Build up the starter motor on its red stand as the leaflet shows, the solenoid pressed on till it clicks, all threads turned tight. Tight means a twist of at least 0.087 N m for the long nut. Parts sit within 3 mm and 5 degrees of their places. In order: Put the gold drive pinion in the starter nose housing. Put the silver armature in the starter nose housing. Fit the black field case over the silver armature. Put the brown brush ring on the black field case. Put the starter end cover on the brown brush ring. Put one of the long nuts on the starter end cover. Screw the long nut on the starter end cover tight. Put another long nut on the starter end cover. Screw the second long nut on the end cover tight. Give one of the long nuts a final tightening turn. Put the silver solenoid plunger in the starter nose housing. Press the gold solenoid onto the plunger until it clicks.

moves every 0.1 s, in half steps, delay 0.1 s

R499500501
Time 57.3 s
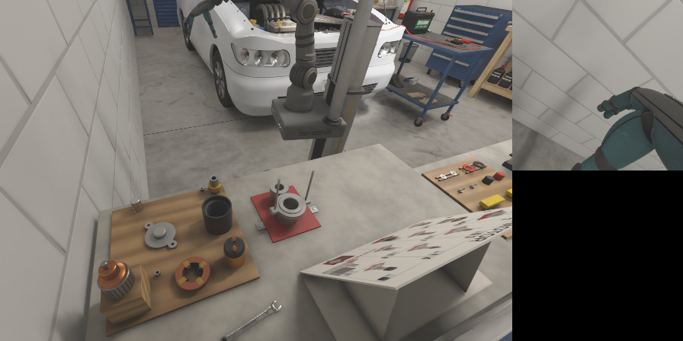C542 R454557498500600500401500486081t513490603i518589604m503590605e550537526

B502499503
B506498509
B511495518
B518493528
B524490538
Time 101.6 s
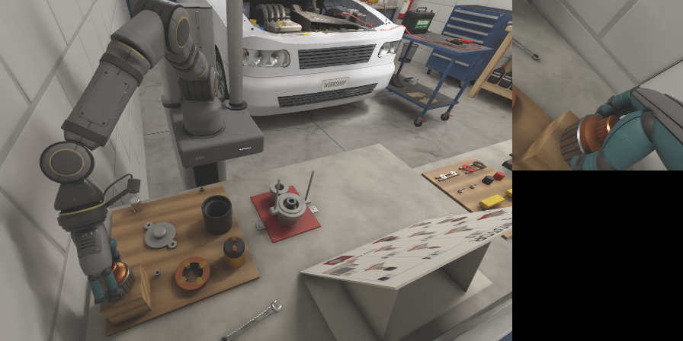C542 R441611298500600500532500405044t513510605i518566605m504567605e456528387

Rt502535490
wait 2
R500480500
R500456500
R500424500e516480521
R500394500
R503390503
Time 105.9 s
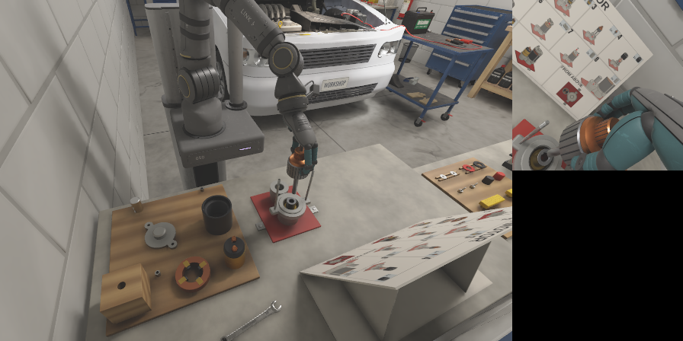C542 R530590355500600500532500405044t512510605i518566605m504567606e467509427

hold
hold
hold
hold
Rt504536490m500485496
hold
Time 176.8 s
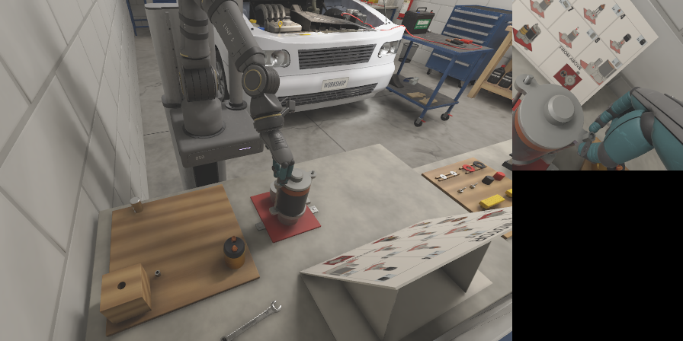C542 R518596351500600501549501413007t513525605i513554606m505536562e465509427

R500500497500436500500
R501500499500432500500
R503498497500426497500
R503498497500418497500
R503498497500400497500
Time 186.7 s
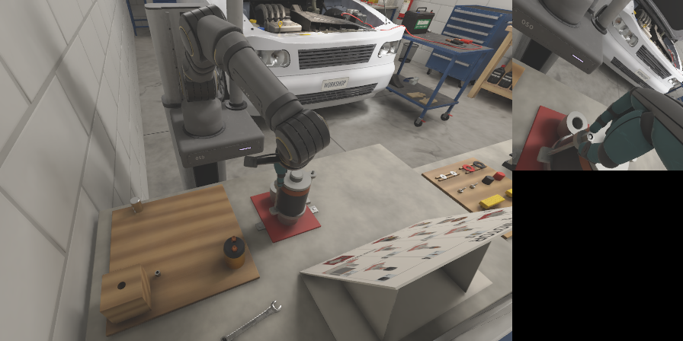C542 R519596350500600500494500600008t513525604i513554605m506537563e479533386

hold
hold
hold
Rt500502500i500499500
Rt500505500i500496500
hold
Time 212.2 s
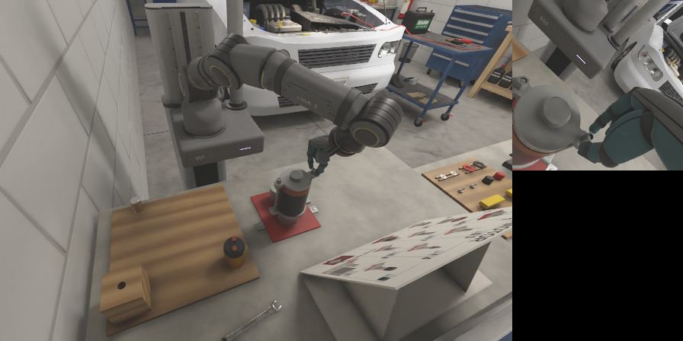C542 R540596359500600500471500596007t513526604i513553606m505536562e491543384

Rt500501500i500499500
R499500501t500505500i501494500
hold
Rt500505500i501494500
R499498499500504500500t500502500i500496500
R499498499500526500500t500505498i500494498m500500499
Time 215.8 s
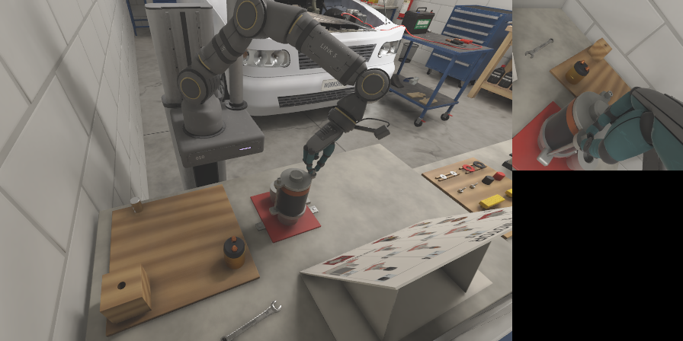C542 R540596359501600499401501485000t513530604i514547606m506537553e506532412

R500498500501580501500t505513496
R500500500501548501500
hold
hold
R499498499
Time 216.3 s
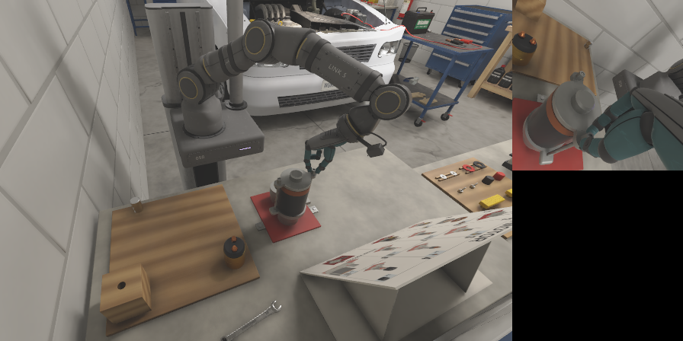C542 R540596359500600499405500531000t514530604i514547606m506537553e508539406

hold
Rt502508497i501492497
Rt500502499i500498499
R497498497500492500500t500499500i500501500
R497498497500470500500t500499500i500501500
R499500499501442499500t500498500i500502500
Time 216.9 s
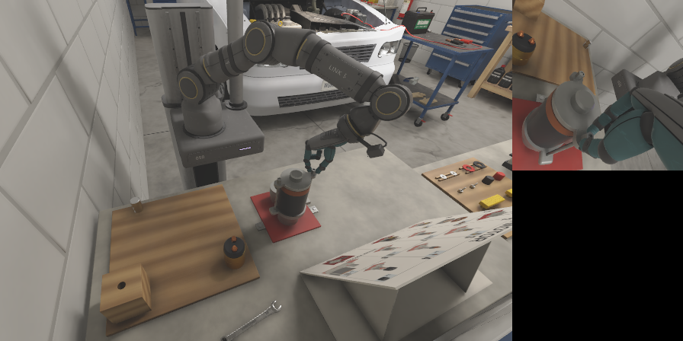C542 R540596359500600500404500528002t514529605i514549606m506537553e508538407

R499500499500410500500t501497500i500502500
R499498499500386500500t501496500i500503500
R497498500500374500500t500498500
R497498500500370500500i500502500m500500501
R497498500500370500500t499500500i499501500m500499505
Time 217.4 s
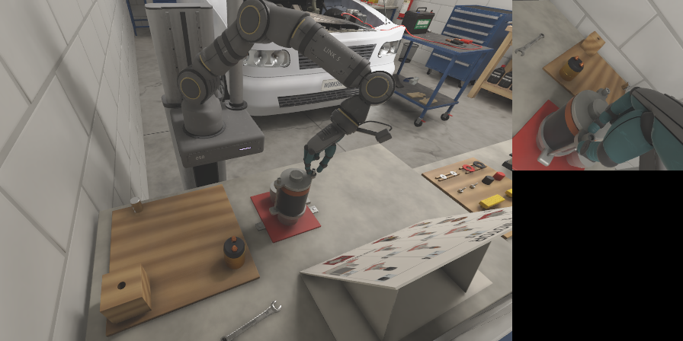C542 R540596359500600500411500455007t514525605i514553606m506537553e500524418

R499498499500370500500t499500500m500500506
R499500499500370500500t499500500m500500506
R499500499500370500500m500500502
R499500499500372500500m500500502
R500500500500378497500m500500502
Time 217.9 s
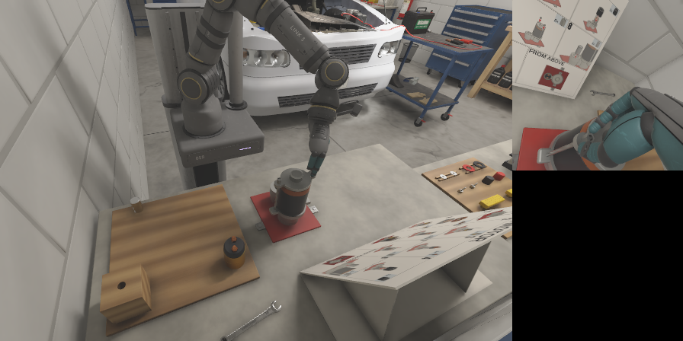C542 R540596359499600500489500401007t513525605i513553606m506537559e480513424

R500500500500394497500
R499498499501412499500m499500502
R500498497500426500500
R500498497500430500500
R500500497499432499500m500500501e482500478
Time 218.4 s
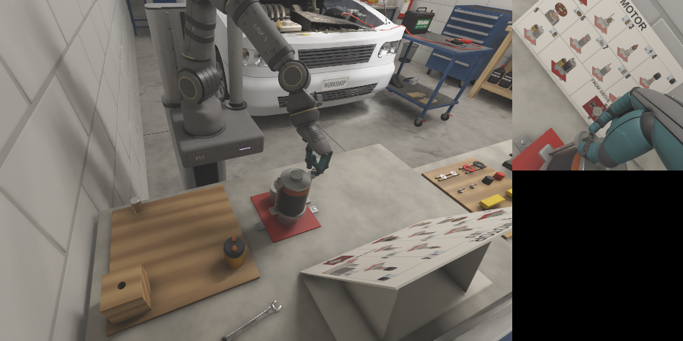C542 R540596359499600501563501422007t513525605i513553606m505537562e471510424

R498500496499430499500
R498498496500430500500
R501498499501414499500e487510449
R503498500501394499500
R501496499501378496500
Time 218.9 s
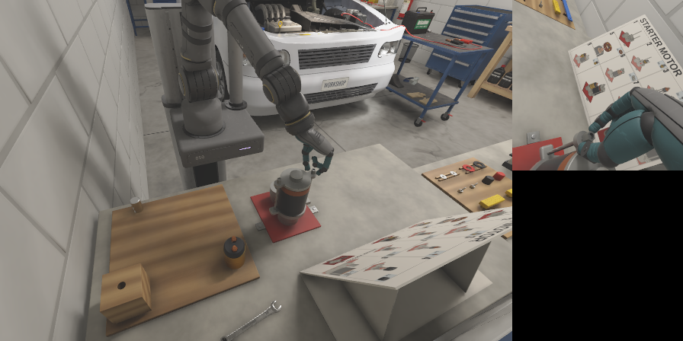C542 R540596359499600500596501471007t513525605i513553606m505537562e469512415

R500496497501370496500
R499498499501368499500
R497500497500368500500
R499502499500370500500
R496502499500370500500
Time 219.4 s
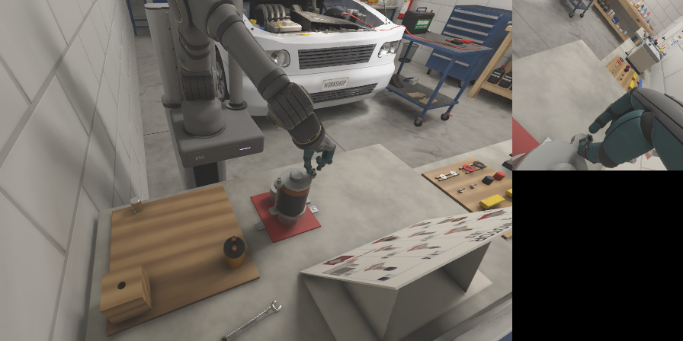C542 R541596359500600500582500557007t513525605i513553606m505537562e472523393

R497502500500370500500
R497500500500372500500
R497500500501386501500
R497498500501406501500
R499498501500438503500
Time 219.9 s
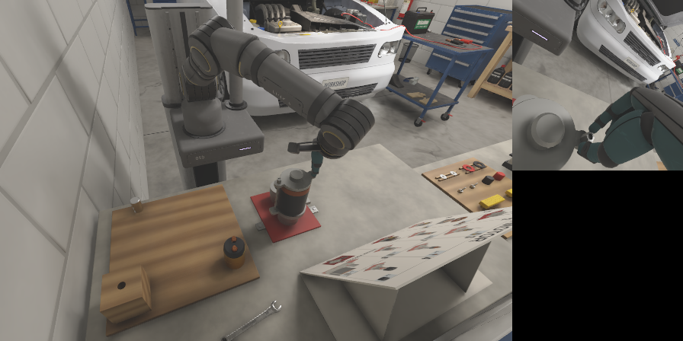C542 R540596359501600500501500600007t513525605i513553606m505537562e486540383

R499498501500468500500
hold
hold
hold
Rt500501500i500497500
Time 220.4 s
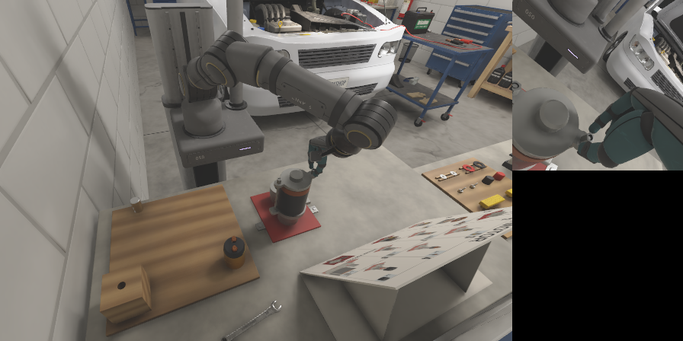C542 R540596359500600501481500598007t513525605i513553606m505537562e489542383

Rt499505500i500494500
Ri500493500
R499498499500506500500t500505500i501493500
R499498499500526500500t500501499
R499500499500552500500t500505498i501493497m500500499
R499500499500584500500t501510497i502488495m500500497
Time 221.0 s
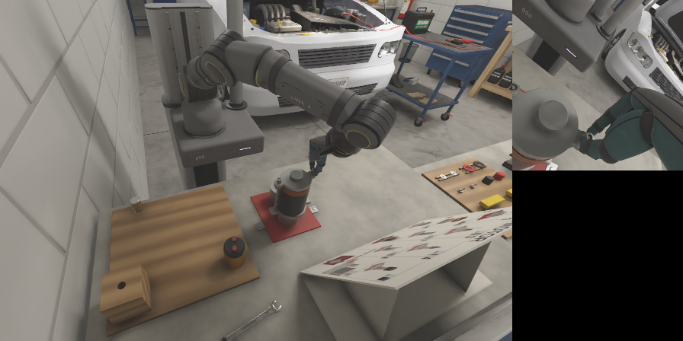C542 R540596359500600500489500599001t513528605i514548607m505537562e486540383

R500500497500610500500t502513496i502486494
R500498497500624500500i502487495m500500497
R499498499500630500500m500500497
R499498499500632500500
R499498499500632500500m500500497
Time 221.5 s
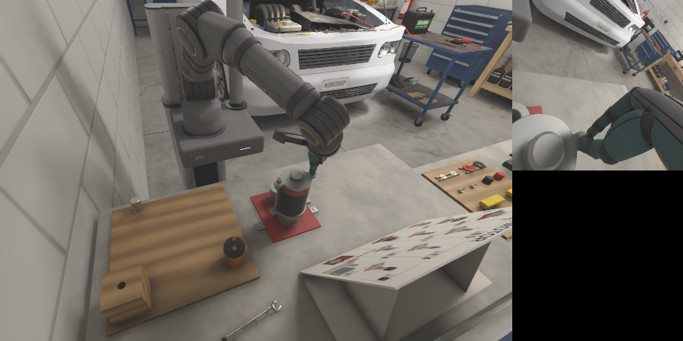C542 R541596359500600500568500574000t513529604i513547606m505537558e472524392

R497498497500630500500i502488495
R497500497500630500500
R497500497500630500500m500500498
R496500499500626500500
R497500500499608499500
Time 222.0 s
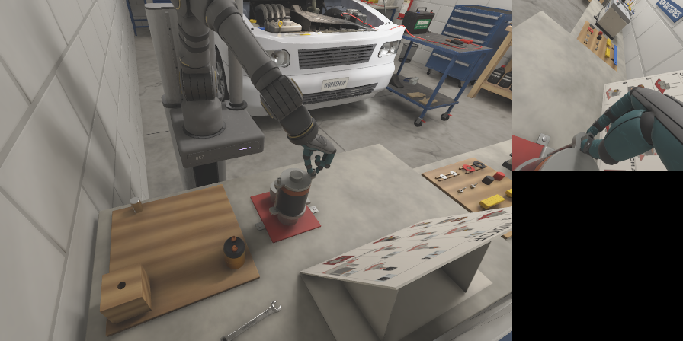C542 R540596359499600501596501473000t512530604i513547606m505537555e468512413

R497498500499588499500t502511496m500501498
R500498500499574501500e517494543
R500500500499568501500
R500500500499568501500
R499498499499572501500e523500519
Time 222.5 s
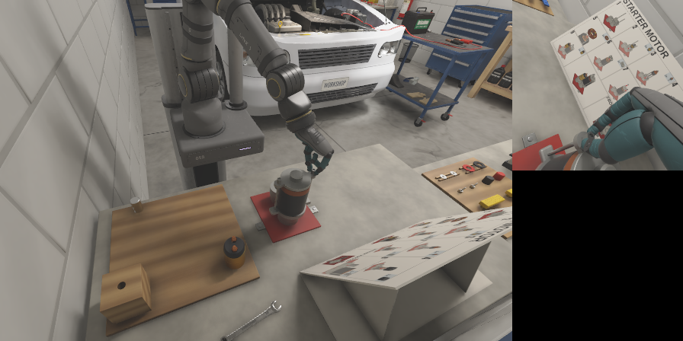C542 R540596359500600501564501423000t512531604i513548606m505538553e471510423

R499498499499572501500
R499498499497584503500
R500498497497604503500
R500498497497620503500
R500498497497628503500
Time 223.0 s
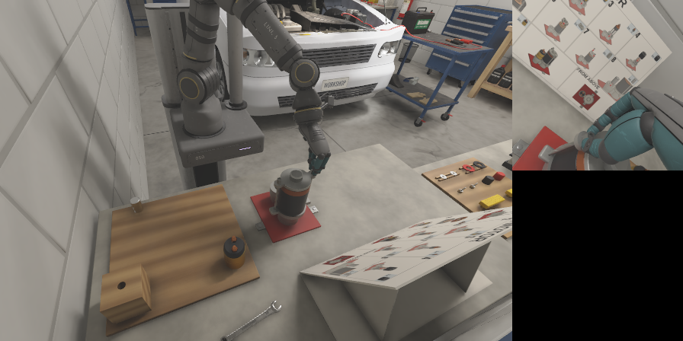C542 R540596359501600502509502400000t512530604i513548606m505538553e480512424

R499498499497630503500
R500498500500630503500
R500498500500630503500
R500498500500630503500
R500498500500630503500
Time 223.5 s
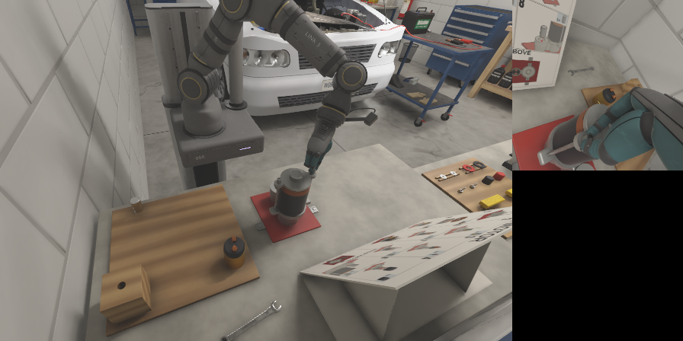C542 R540596359501600500421501438000t512530604i513547606m505538553e500524418

R500498500501628501500
R500498500500616500500
R500498500500598500500
R500498500501566501500
R500498497501534501500
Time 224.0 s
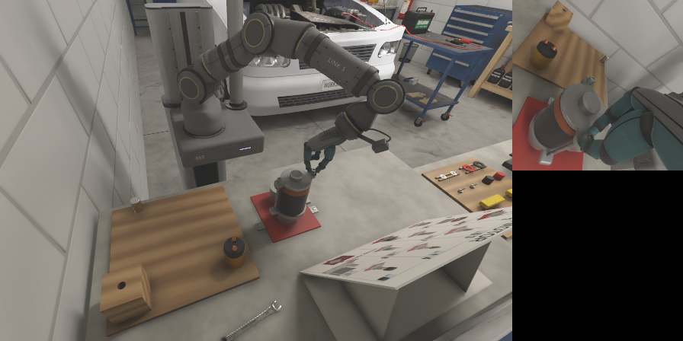C542 R540596359500600500402500522000t512530604i513547606m505538553e508538407

hold
R499498499
hold
hold
Rt503510497
Rt501505499i501494498
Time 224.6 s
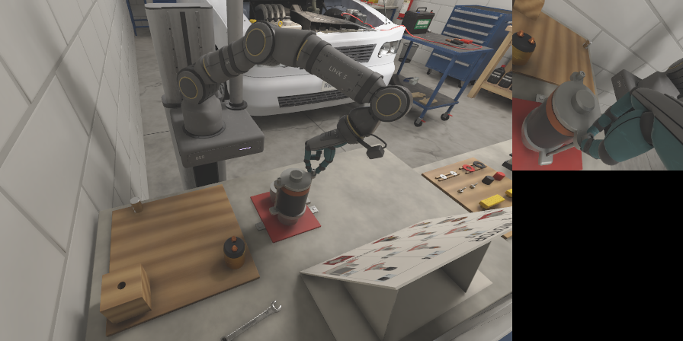C542 R540596359500600500405500530000t512530604i513547606m505538553e509539406

R499498499499496499500t499500500i500501500
R499498499499476499500t500499500
R499498499500448500500t500498500i500501500
R499498499500414500500t500498500i500501500
R499500499500390500500t500497500i500503500
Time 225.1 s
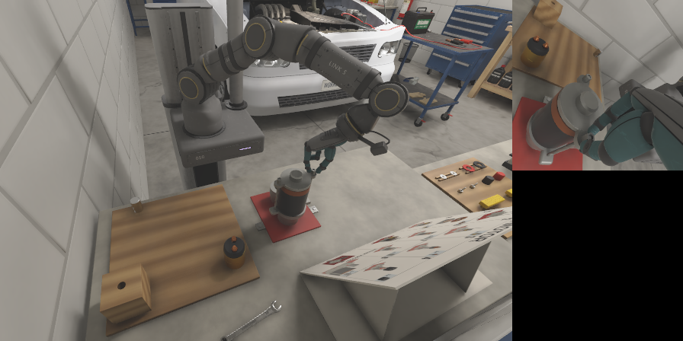C542 R540596359500600500400500504004t512528604i513550606m505538553e508535410

R499498499500374500500t500498500
R497498500500368500500t500499500i499502499
R497498500500368500500i499502500m500499502
R497500500500368500500m500499503
R499500499500368500500i500501500m500499506
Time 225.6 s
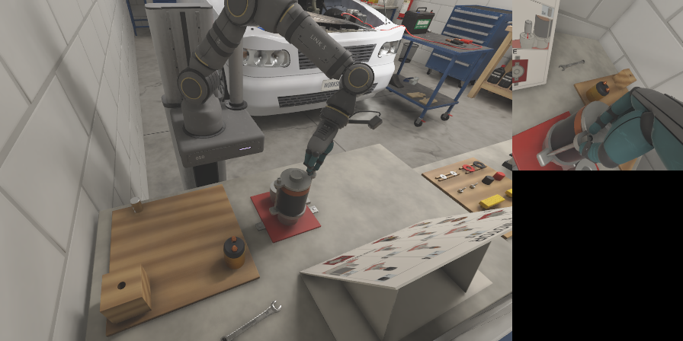C542 R540596359500600500441500419007t512526604i513553606m505537554e493519422

R499500499500368500500m500500504
R499500499501368499500m500500503
R500500500501372499500m500500502
R500500500501390499500m500500502
R500498500500412497500m500500502
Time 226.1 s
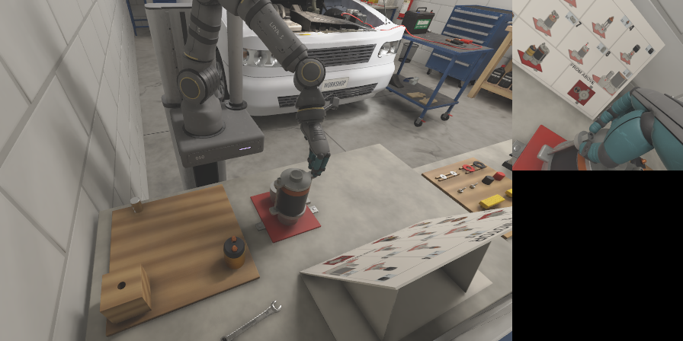C542 R540596359499600501534501406007t512526604i513554605m505537559e475511424

R500498497500426497500m500500502
R498498496499432499500t501499500m500500502
R498498496500432500500e482502478
R498500496500432500500m500500501
R500498497500432500500e483506462
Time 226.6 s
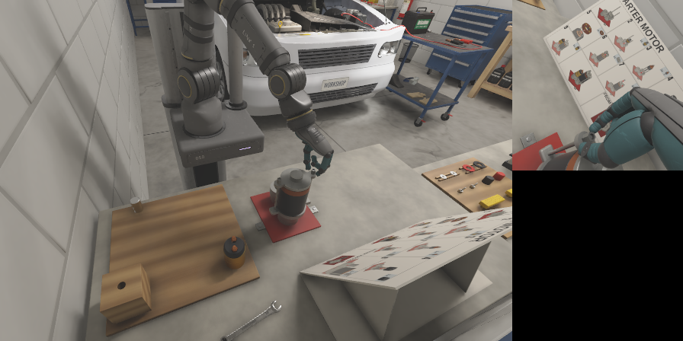C542 R540596359499600501577501436007t513525604i513554605m505537562e470511421

R501498499500424497500
R501498499501404499500
R501498499500384497500
R500498497500372497500
R500498497500368497500
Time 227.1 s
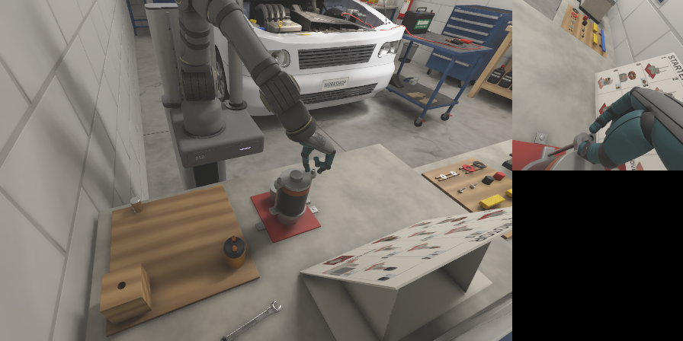C542 R541596359500600500599500516008t513525604i513554605m505536562e468515407

R497500497501366499500
R499500499500366500500
R497500500500368500500
R497500500500370500500
R496500499501370501500
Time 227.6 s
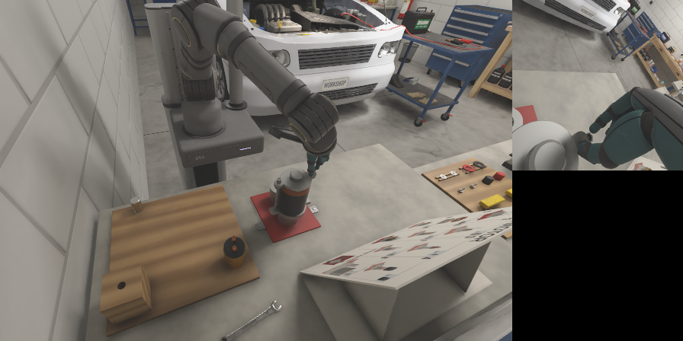C542 R541596359501600500548500588008t513525604i513554605m505536562e476530387

R497500500501374501500
R497500500499392501500
R499498501500420500500
R499498501499454501500
hold
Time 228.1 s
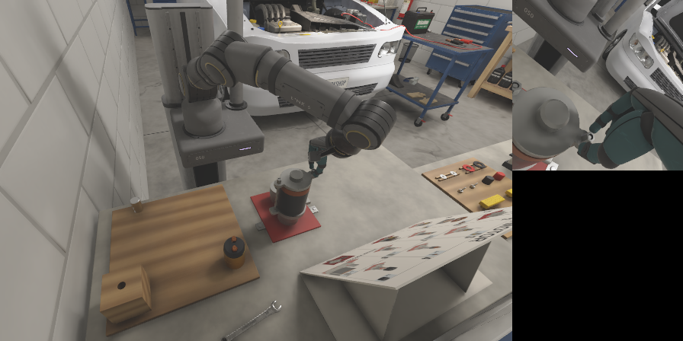C542 R540596359500600500476500597008t513525604i513554605m505536562e489543383

hold
R499498499500500500500
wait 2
Rt500503500i501496500
Rt500504500i501495500
Rt500504500i501495500
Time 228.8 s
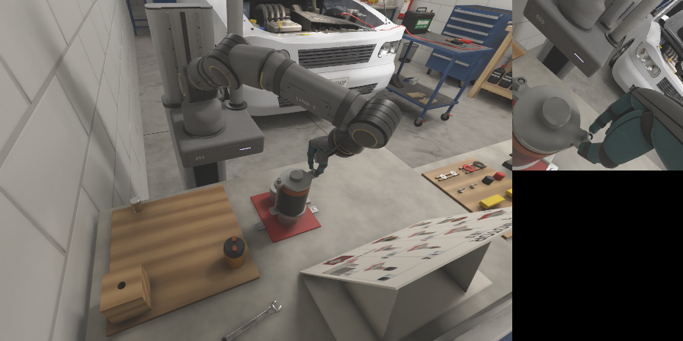C542 R540596359500600500474500596004t513527604i514551606m505536562e490543383

R497500500500506500500t500504500i500494500
R497500500500526500500t500504500i500499500
R499500499500552500500t500501500i500498499
R499500499500584500500t500504499i501494498
R499498499500610500500t501509497i502489496m500500498
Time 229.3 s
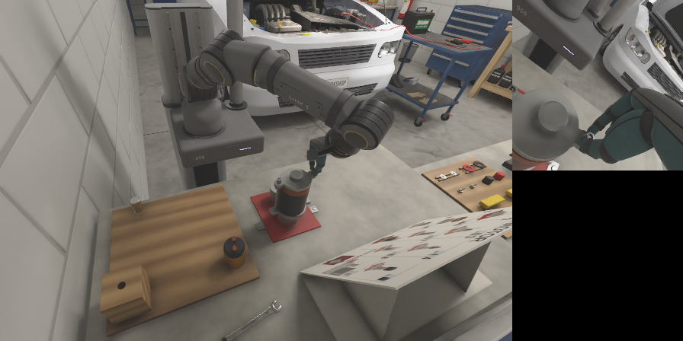C542 R540596359500600500500500600001t513529605i514549606m505537562e485539383

R499498499500626500500t501512496i502486495m500500497
R499498499501632499500
R499498499501632499500t502512496m500500497
R499498499500632500500
R499498499500632500500m500500497
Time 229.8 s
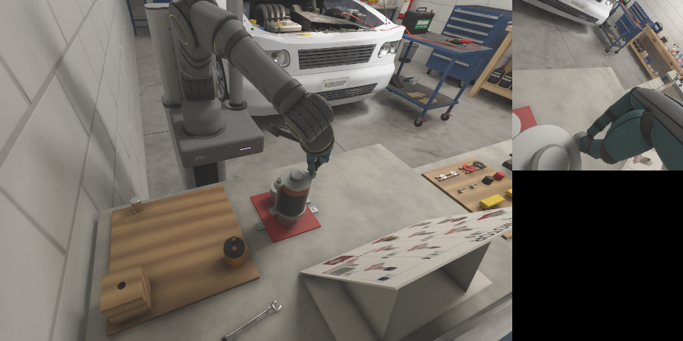C542 R541596359500600500583500556000t512530604i513547605m505537558e470522394

R499500499499632499500
R499500499499632499500
R496500499499628501500m500500498
R497500500500610500500
R499500499500590500500
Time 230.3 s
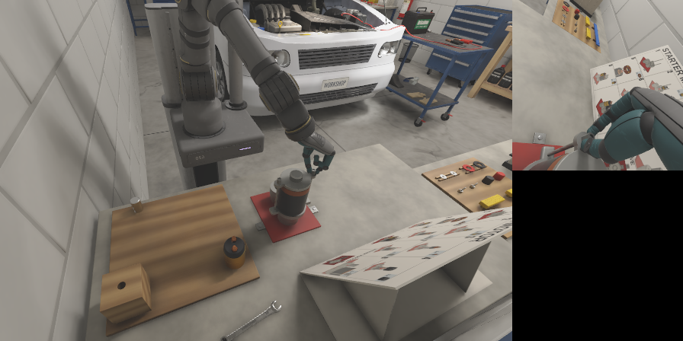C542 R540596359499600501592501462000t512530604i513548606m506537555e468512416

R499500499500574500500m500500498
R499500499499568501500e518496536
R500500500499566501500
R500500500499568501500
R499500499499570501500
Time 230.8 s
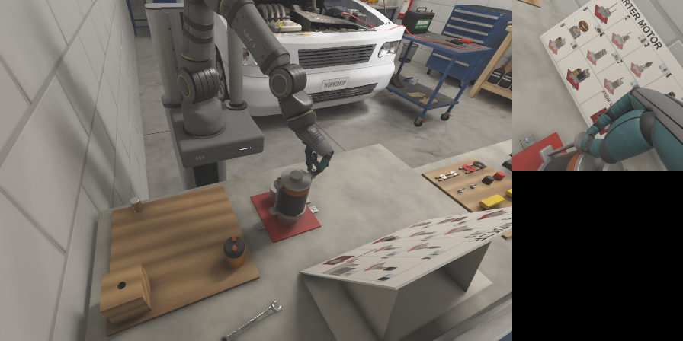C542 R540596359500600501560501420000t512531604i513548606m506537553e471511423

R499500499499578501500e533504512
R499498499499598501500
R499498499497616503500
R499498499497628503500
R499498499497632503500
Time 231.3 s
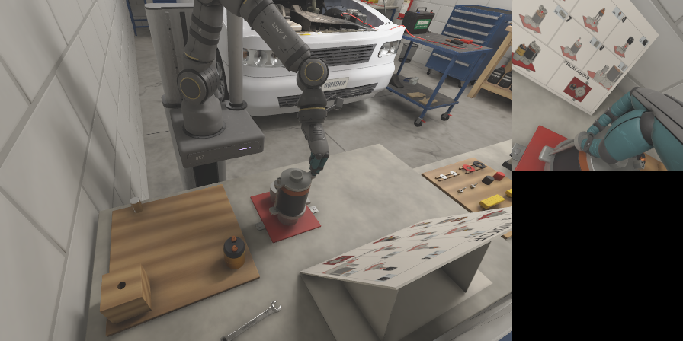C542 R540596359501600501488501401000t513530604i513548606m506537553e482513424

R499500499499634504500
R500500500500632503500
R500500500500632503500
R500500500500630500500
R500500500500630500500
